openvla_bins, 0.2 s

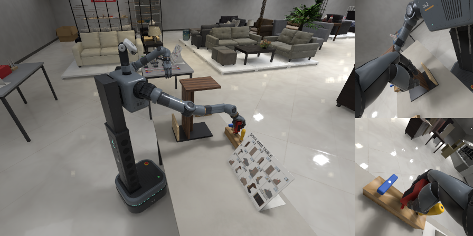R 503 69 1522, 2 83 55, 96 -17 23, 35, tips 15 22 123, 26 73 124, 6 74 125, -14 67 121. L -96 -377 1645, 3 89 45, -20 -44 88, 10, tips 17 -34 123, 25 -60 124, 6 -60 125, -14 -61 120. Base. Camera 1799, -1 -83 -56

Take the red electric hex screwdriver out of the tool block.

128 123 125 128 128 128 54 128 128 128 128 128 128 128 128 128 128 128 128 128 128 128 128 128 128 28 128 128 128 128 128 128 128 128 128 128 128 128 128 128 128
